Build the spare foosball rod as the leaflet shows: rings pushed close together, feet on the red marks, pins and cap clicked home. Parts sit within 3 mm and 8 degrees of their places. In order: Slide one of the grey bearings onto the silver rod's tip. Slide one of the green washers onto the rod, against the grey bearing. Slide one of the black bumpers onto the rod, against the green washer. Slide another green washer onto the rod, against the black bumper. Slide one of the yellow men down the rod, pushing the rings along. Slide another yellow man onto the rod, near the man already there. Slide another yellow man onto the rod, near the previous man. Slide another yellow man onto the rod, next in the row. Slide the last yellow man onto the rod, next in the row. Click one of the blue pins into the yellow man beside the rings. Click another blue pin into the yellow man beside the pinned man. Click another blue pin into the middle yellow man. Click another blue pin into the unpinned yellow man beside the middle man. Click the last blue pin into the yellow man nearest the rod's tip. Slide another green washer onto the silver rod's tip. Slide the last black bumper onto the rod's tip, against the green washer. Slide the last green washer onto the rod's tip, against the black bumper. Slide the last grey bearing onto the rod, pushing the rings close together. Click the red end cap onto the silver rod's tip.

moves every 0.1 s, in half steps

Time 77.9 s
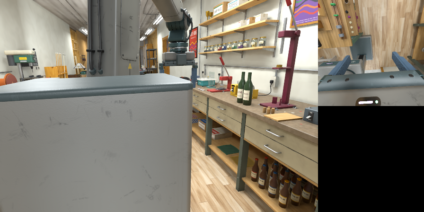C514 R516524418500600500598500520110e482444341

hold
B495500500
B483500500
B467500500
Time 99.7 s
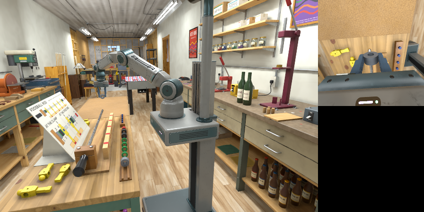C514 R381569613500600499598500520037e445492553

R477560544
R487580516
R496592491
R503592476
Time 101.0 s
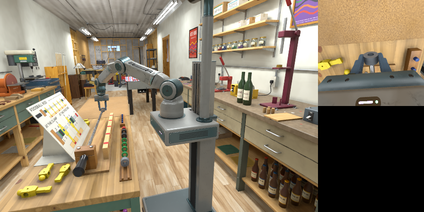C514 R380596610500600499598500520037e440503556

R505498476
R506500473
R506500469
R506500469
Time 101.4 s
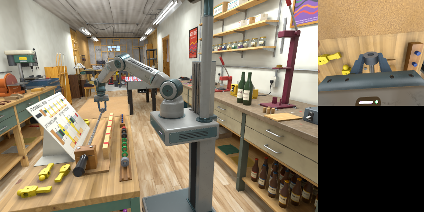C514 R381596604500600500598500520037e440499552

R506500473
R505500485
hold
R500500500
hold
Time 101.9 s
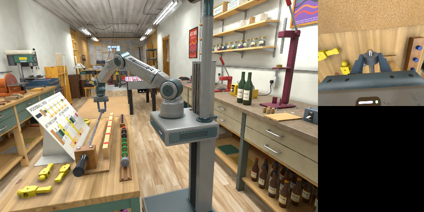C514 R382596600500600499598500520037e440496550

R500500500500500500513
hold
hold
hold
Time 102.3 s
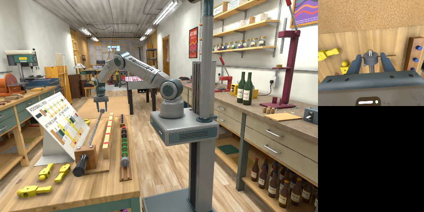C514 R382596601500600499598500520050e440496550

R500496500
R500476498
R504454493500500500496
R514446472
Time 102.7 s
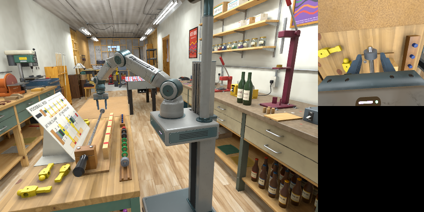C514 R383589599500600499598500520046e442493548

R524452450
R537468426
R545482409
R549494400500502498500
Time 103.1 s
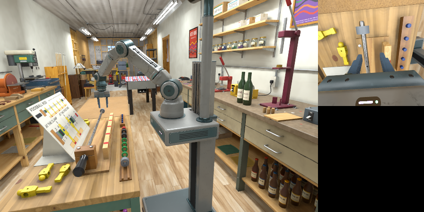C514 R391583582499600500598501520046e448479538

R549502400
R551504400
R550504402
R549504400
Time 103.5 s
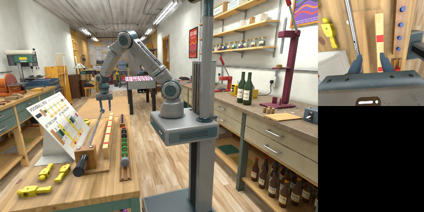C514 R402584560500600500598500520046e455468526

R549506400
R549506400
R549504400
R549504400
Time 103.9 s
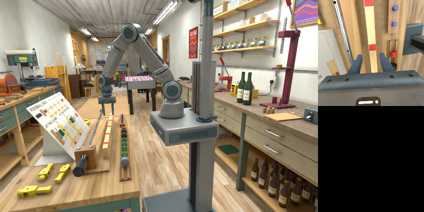C514 R413585538500600500598500520046e463461515

R550506402
R550506402
R549504400
R549504400
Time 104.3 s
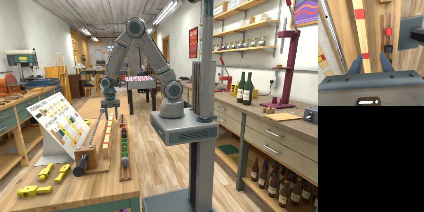C514 R424587517500600500598500520046e471456505

R549506400
R548506402
R549506400
R551506400
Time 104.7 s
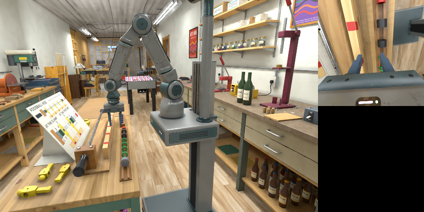C514 R433588498500600500598500520046e478454496

R551506400
R548506402
R548508402
R548516404
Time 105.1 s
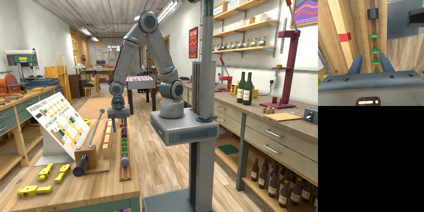C514 R446590473500600500598500520046e484453486

R544526411
R531534437
R515536464500500500500
R507524487
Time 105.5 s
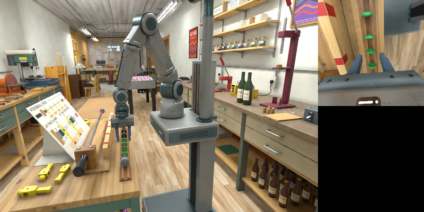C514 R452597462500600500598500520046e484457476

hold
hold
R500500500
R500504500
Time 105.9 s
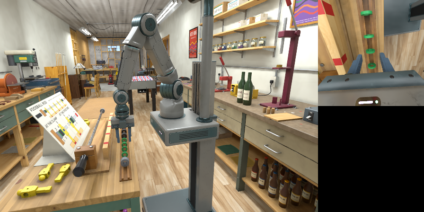C514 R452598461500600500598500520046e483458475

R498516500
R498530502500498500500
R498538502
R498540500
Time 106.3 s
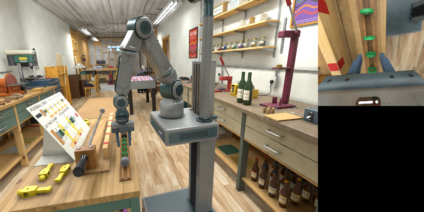C514 R451604462500600500598500520046e478462473

R500536500
R500528500
R500516500
hold
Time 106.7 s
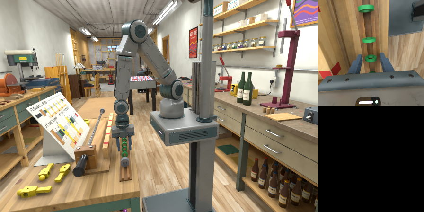C514 R451609461500600500598500520046e472466471

hold
R500498500500500500460
R500500500500500500460
R500500500500500500465
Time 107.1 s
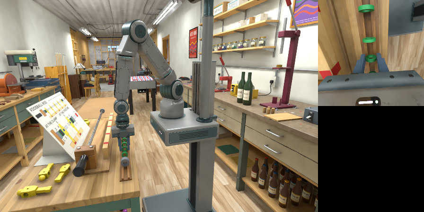C514 R451609461500600500598500520029e472466471

hold
R500496500
R500476502
R499454506
R489442524e536460544
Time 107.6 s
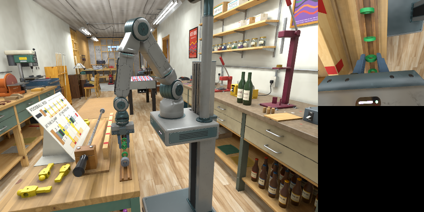C514 R451604462500600500598500521029e476462473

R478442549e527460558
R465452573e514470562
R460464588e502478562
R456476597e491488557
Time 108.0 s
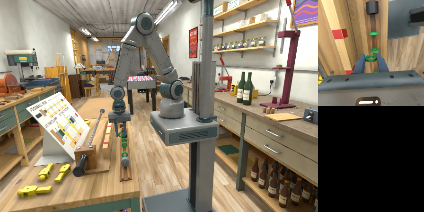C514 R445594476500600500598500520029e480455486

R454482599
R454484599500500500500
R454486599
R454488599
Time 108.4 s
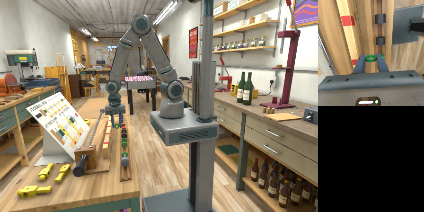C514 R434590498500600499598500521029e476454498

R454486599
R456486599
R456486599
R454486599
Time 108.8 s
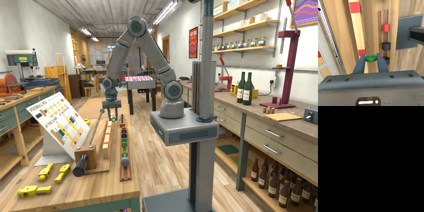C514 R424587519500600499598500520029e472455507

R454486599
R454486599
R456486599
R456486599
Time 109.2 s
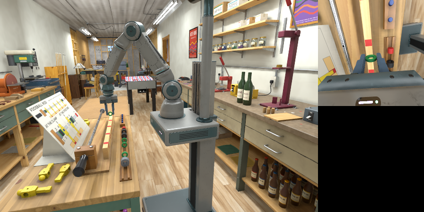C514 R414584541500600499598500520029e466459516

R456486599
R454486599
R454486599
R454488599
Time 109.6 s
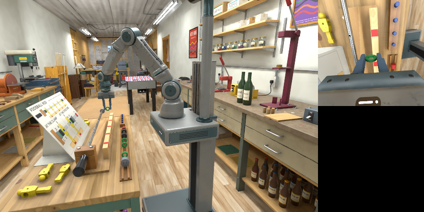C514 R404580563501600500598500520029e459465526

R456486599
R456486599
R454486597
R454488597
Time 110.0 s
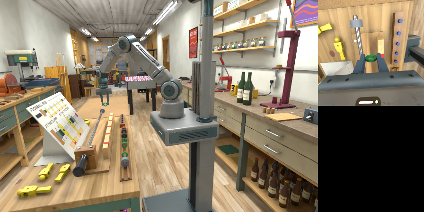C514 R394577584501600499598499520029e452474537

R454488599
R456494597
R457506591
R463528572
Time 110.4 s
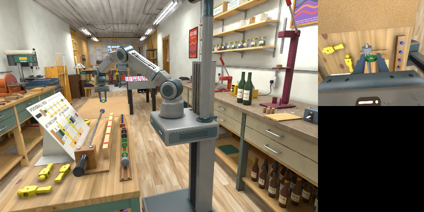C514 R384576605501600499598499520029e445489550

R472550547
R484568519
R492576498
R498564489
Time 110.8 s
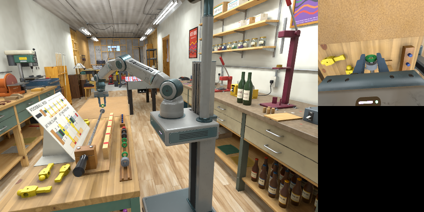C514 R380590611501600500598499520029e441501556

R500544488
R502520492
R501506496
hold
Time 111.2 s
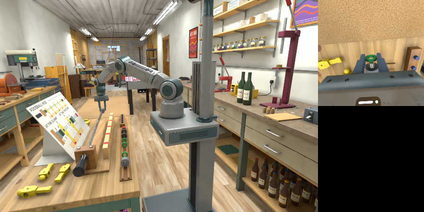C514 R380596609500600500598500520029e440503555

hold
R501500494
R503498486
R504498480
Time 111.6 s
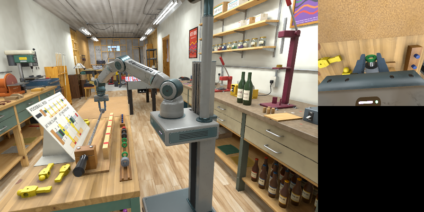C514 R380596607500600500598500520029e440502555

R504498480
R505500476
R505500475
R504500482
